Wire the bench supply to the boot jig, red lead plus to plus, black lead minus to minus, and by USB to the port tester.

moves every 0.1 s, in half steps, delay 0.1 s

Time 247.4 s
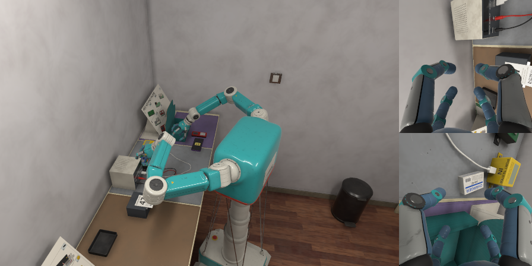C536 R466800662443582493437461567075t500455623i544500623m500543623r455500623e559727676 L428747533434572521570549553043t500529623i528500623m500472623r472500623e458719450

R558468557500514476500t500512500i488500500m500488500r512500500
R552470562501516475500t500506500i494500500m500495500r506500500
R548476568501516475500t500505500i494500500m500495500r505500500
R543480572502514477500t500502499i498500499r502500499
R538492575502514481500t500506498i492500498m500492498r508500498
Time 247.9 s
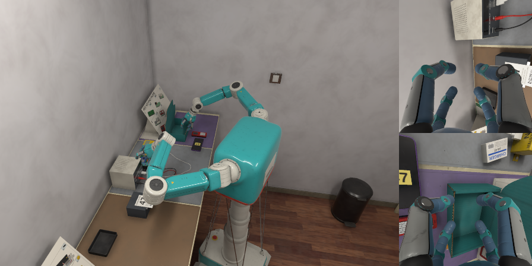C536 R481793679462592500440475576048t500469623i530500623m500531623r468500623e568718679 L428747533434572521570549553043t500529623i528500623m500472623r472500623e458719450

R528502573503512483500t500502500i499500500m500498500r503500500e493502499
R518512567502510486500t500502500i496500499m500496499r504500499
R508514554502506490500t500498501i502500501m500501501r499500501
R506514539502504495500t500499500m500502500
R504508527r499500501
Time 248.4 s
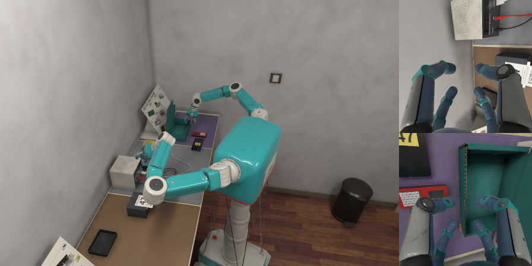C536 R486796696474597504444482581042t500472623i527500623m500527623r472500623e567720679 L428747533434572521570549553043t500529623i528500623m500472623r472500623e458719450

R504502513
hold
hold
R500504500
R496512500
R493522499
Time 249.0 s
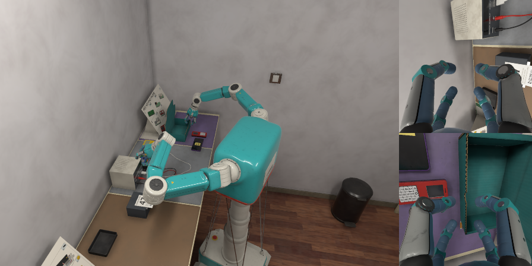C536 R487797699474597504444481581044t500471623i528500623m500529623r471500623e566722679 L428747533434572521570549553043t500529623i528500623m500472623r472500623e458719450

R493530499
R493534499
R493538499
R493538499
R495536498t500503500i496500500m500497500r505500500
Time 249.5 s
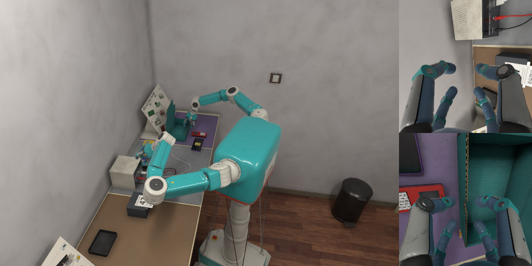C536 R484806699474597504444481581044t500471623i528500623m500529623r471500623e562728677 L428747533434572521570549553043t500529623i528500623m500472623r472500623e458719450

R497530499t500510500i495500500m500490500
R499526498i495500500r506500500
R499516498t500504500i495500500m500496500r506500500e488506494
R499510498t500503500i495500500m500496500r506500500e491504495
R500504500i496500499m500497499r504500499
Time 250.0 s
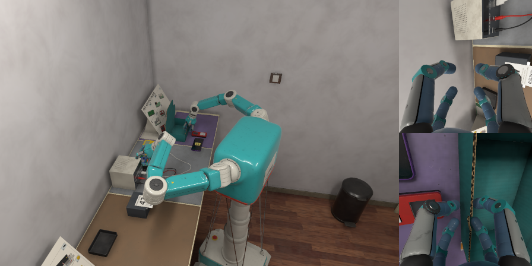C536 R483815699474597504444481581027t500480623i523500623m500521623r477500623e559733676 L428747533434572521570549553043t500529623i528500623m500472623r472500623e458719450

Rt500508497i490500495m500489495r510500495
Rt500502499i496500498m500497499r505500498
Rt500505498i491500497m500493497r509500497
Rt500501502i501500503m500501503r500500503
R502496499i501500503r500500503
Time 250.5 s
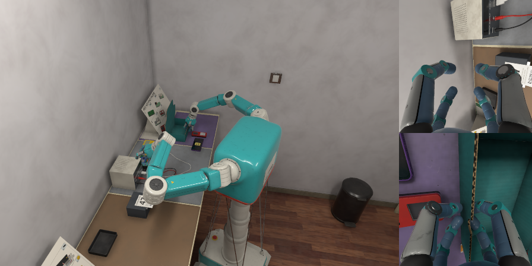C536 R483816699474597505444481581016t500485621i515500620m500514621r486500621e559734675 L428747533434572521570549553043t500529623i528500623m500472623r472500623e458719450

Rt500501502i500500503m500500503r500500503
Rt500504501i497500501m500497501r504500501
Rt500505500i495500500m500495500r506500500
Rt500506500i494500500m500494500r507500500
Rt500506499i494500499m500494499r507500499
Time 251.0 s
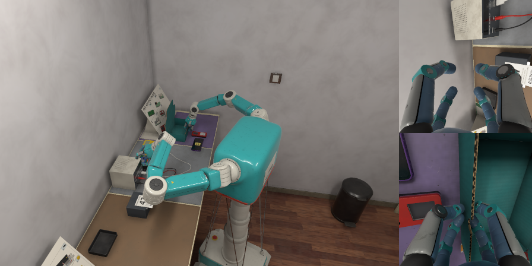C536 R483816699474597505444481581009t500489624i512500624m500512624r489500624e559734675 L428747533434572521570549553043t500529623i528500623m500472623r472500623e458719450

Rt500501500m500499500r502500499
Rt500506496i490500494m500490494r511500493
Rt500512492i482500488m500482488r519500487
Rt500514491i480500487m500479487r522500486
Rt500510494i485500491m500484490r518500489
Rm500485491
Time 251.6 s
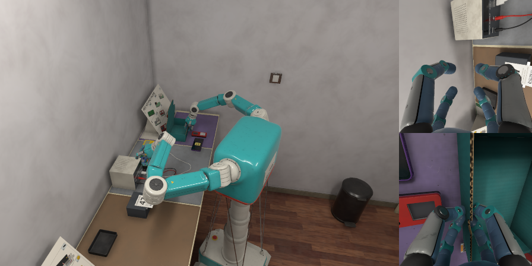C536 R483816699474597505444481581003t500493622i509500622m500509623r492500623e559734675 L428747533434572521570549553043t500529623i528500623m500472623r472500623e458719450

hold
hold
R504484498
R508468498
R515456499
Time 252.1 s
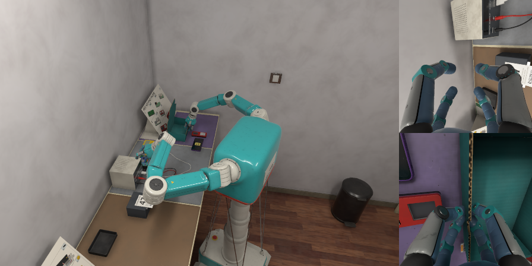C536 R483815699474597504444481581003t500493622i509500623m500509623r492500623e559733676 L428747533434572521570549553043t500529623i528500623m500472623r472500623e458719450

R524450495
R539454488t500511493i484500490m500483489r519500487
R549464481t500512492i482500488m499481487r521500485
R546476476t500514491i480500486m499479485r523500483
R535486472i480500487m499479486r523500484e530472508
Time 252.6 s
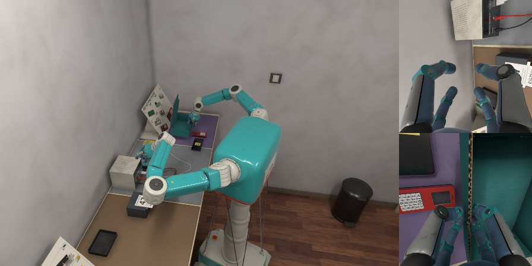C536 R491804696474597505444481581003t500493622i509500622m500509622r492500623e569724680 L428747533434572521570549553043t500529623i528500623m500472623r472500623e458719450

R524492475
R516492481m499480487
R508494489
R505496496498498501500
R502498499
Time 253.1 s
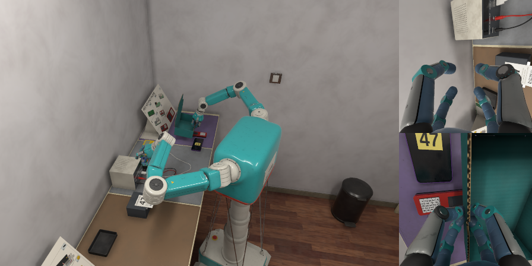C536 R497802691474597505444481581002t500493622i508500622m500508622r492500623e575719681 L428747533434572521570549553043t500529623i528500623m500472623r472500623e458719450

R500498500500500500500
hold
hold
R501496484
R501496464
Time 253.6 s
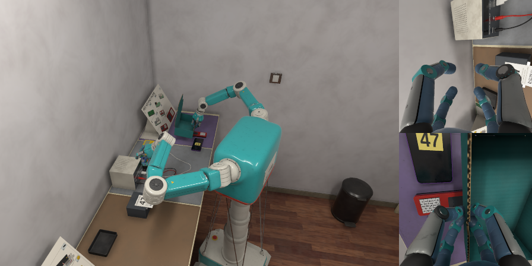C536 R497803691474597504444482581002t500493622i508500622m500508622r492500623e575719681 L428747533434572521570549553043t500529623i528500623m500472623r472500623e458719450

R498496445m499480487
R496496431m499480487
R496496422m499480487
R498496417i481500488m499480487e480486492
R501496413m499480487e475486490
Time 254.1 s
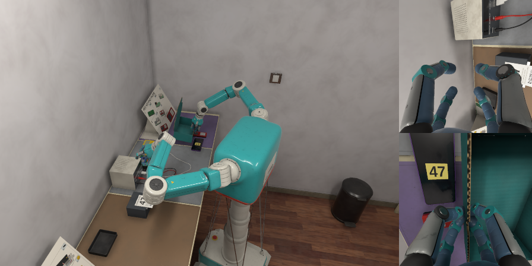C536 R496803676475597504444482581002t500493622i508500622m500508622r492500623e573717680 L428747533434572521570549553043t500529623i528500623m500472623r472500623e458719450

R502498412m499480487e475490490
R505498413m498480486r524500483
R508498414498500501500m498480486
R510496413m498480486
R514498413m498480487
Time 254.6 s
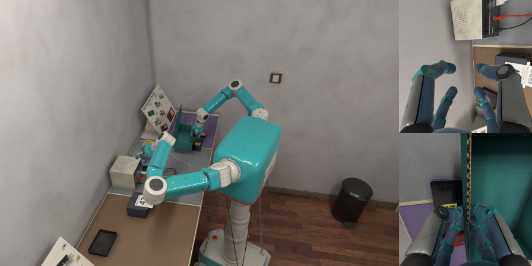C536 R496803653474597504444482581002t500493622i508500622m500508622r492500623e566715678 L428747533434572521570549553043t500529623i528500623m500472623r472500623e458719450

R515498415m498480487
R517500414m498480487e459502480
R517502414m498480487
R517502414m498480487
R513506416m498480487
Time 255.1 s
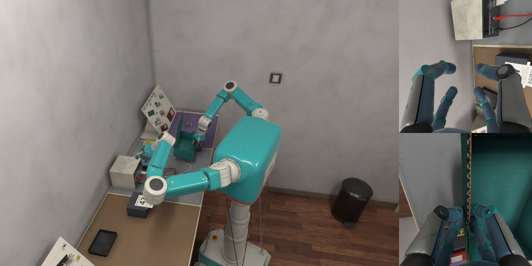C536 R500803630474597504444481581002t500493622i508500622m500508622r492500623e556716673 L428747533434572520570549553043t500529623i528500623m500472623r472500623e458719450

R509512422m498480487
R508526443m498480487
R506536466m498480487e470528479
R504532485m498480487e483524488
R502524495t499513492m498480487e494522496
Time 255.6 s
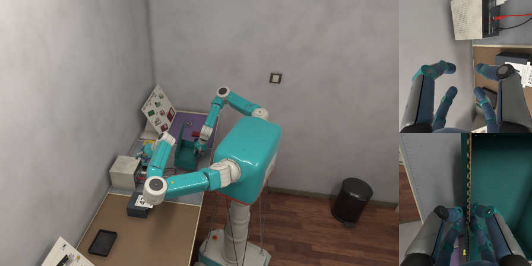C536 R502810613474597505444481581002t500493622i508500622m500508622r492500623e544723666 L428747533434572520570549553043t500529623i528500623m500472623r472500623e458718450

R502516499t499513492m498480487e499518498
R500508500t499514492m498480487e501510502
R500506500t499514492m498480487e501508502
R502504499t499514491m498480486e500506500
Rt499514491m498480487e500502500
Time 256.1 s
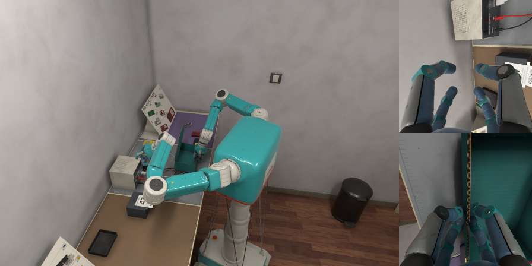C536 R502814612474597504444481581002t500493622i508500622m500508622r492500623e543727665 L428747533434572521570549553043t500529623i528500623m500472623r472500623e458719450

Rt499514491m498480487
Rt499513491m498480487
Rt499513491m497480487
R500498500t499510494i485500492m498484491r519500488
Rt500504498i495500497m499494497r507500496
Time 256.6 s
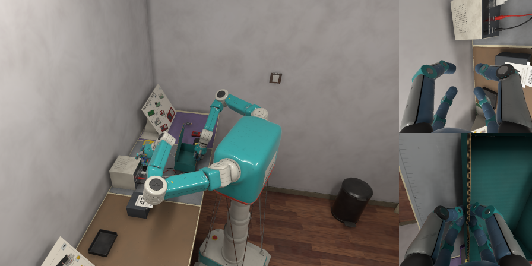C536 R502815612474597504444481581002t500493622i508500622m500508622r492500623e543727665 L428747533434572521570549553043t500529623i528500623m500472623r472500623e458718450

R502500499t500499500i501500500m500501500r499500500
Rt500498500i502500500m500502500r498500500
Rt500497499i503500499m500502499r497500499
Rt500496499i503500499m500503499r496500499
R503496501t500486501i513500500m500513500r486500500
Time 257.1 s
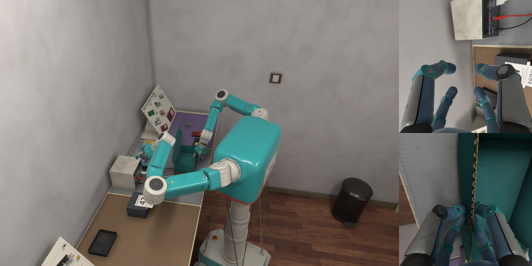C536 R502815612474597504444481581007t500490622i511500623m500511623r490500623e543727665 L428747533434572521570549553043t500529623i528500623m500472623r472500623e458718450

R507482501t500480501i520500500m500522500r480500500
R511464504t500485501i515500501m500516501r484500501
R512446512t500493500i508500500m500508500r491500500
R513434523m500501500e532446520
R514430538e545438525
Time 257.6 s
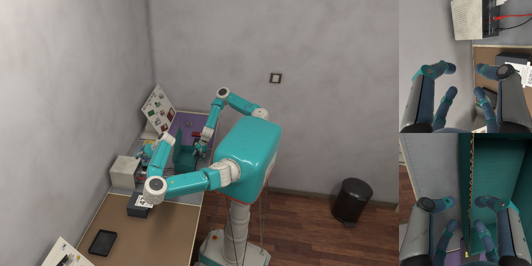C536 R503809614474596504444481581044t500472623i528500623m500529623r472500623e546723667 L428747533434572521570549553043t500529623i528500623m500472623r472500623e458718450

R513430549501500502500e558442530
R509434560501500506500e571448533
R508440567502500508500
R506446573502500508500
R505452575502500508500
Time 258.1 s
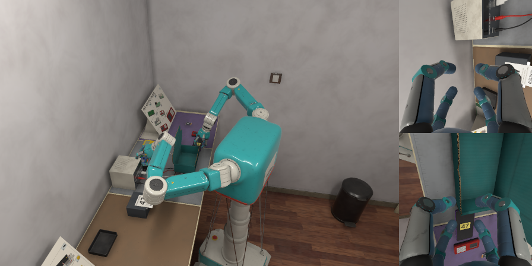C536 R506791628470595505445479581044t500472623i528500623m500529623r471500623e563708675 L428747533434572521570549553043t500529623i528500623m500472623r472500623e458719450

R502458579502500508500
R501462577503500507500
R501468566503500505500
R499474554
R499482540501500502500
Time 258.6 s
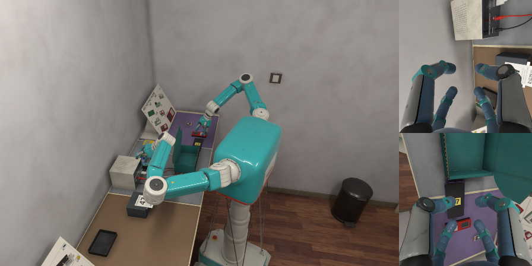C536 R507781647464593506446474580044t500472623i528500623m500529623r471500623e582704680 L428747533434572521570549553043t500529623i528500623m500472623r472500623e458719450

R500488529e515492499
R501492515
hold
hold
hold
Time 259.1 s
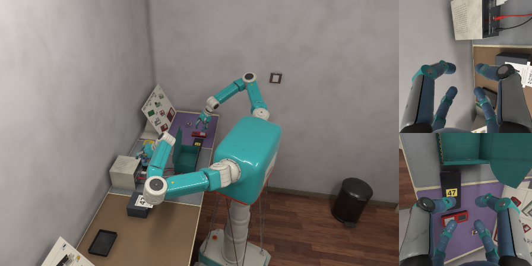C536 R506778654463593506446474580044t500472623i528500623m500529623r471500623e586702680 L428747533434572521570549553043t500529623i528500623m500472623r472500623e458719450

hold
hold
hold
R502498499
hold
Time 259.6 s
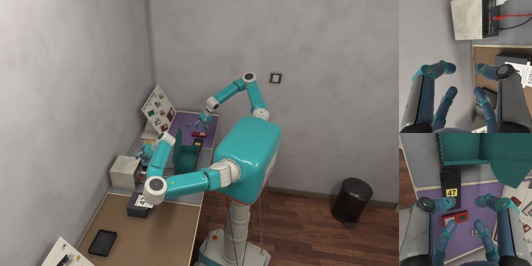C536 R506778654463593506446474580044t500472623i528500623m500529623r471500623e586702680 L428747533434572521570549553043t500529623i528500623m500472623r472500623e458719450

hold
hold
hold
hold
hold
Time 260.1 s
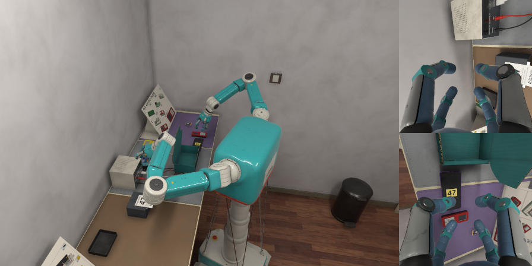C536 R506778654463593506446474580044t500472623i528500623m500529623r471500623e586702680 L428747533434572521570549553043t500529623i528500623m500472623r472500623e458719450

done
